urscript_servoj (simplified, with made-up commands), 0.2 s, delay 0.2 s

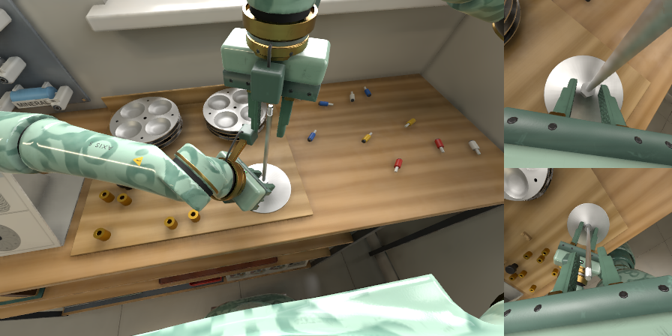R joints 115 27 -80 116 -115 123 74, 400 -75 211, 0 0 -100, -43 -90 0, 30. L joints 96 20 -104 127 58 -67 80, 398 -73 40, 32 -56 -77, -87 -49 0, 34. Torso joints 238. Base. Camera 179 -12 439, 54 -9 -84, -17 -99 0
right: servoj([2.0138, 0.4769, -1.3971, 2.0318, -2.0066, 2.1387, 1.2987])
right: rq_move(186)
left: servoj([1.6724, 0.3423, -1.8216, 2.2092, 1.0169, -1.1661, 1.3966])
left: rq_move(177)
set_torso([0.238])
set_base([0.000, 0.000, 0.0000])

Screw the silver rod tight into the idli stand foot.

right: servoj([2.0130, 0.4775, -1.3973, 2.0319, -2.0066, 2.1382, 1.2980])
left: servoj([1.6751, 0.3363, -1.8207, 2.1969, 1.0242, -1.1549, 1.3810])
left: rq_move(255)
set_base([0.000, 0.000, 0.0001])
